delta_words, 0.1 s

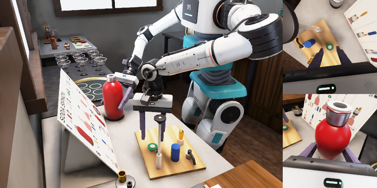R -148 479 854, -43 59 -69, -85 0 53, 93. L 33 481 613, 0 100 0, -99 0 17, 56. Base. Camera 1295, -1 45 90, 100 2 0

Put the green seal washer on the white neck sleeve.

R up 1 close 10 L down 14 tipaway 0 B500500500
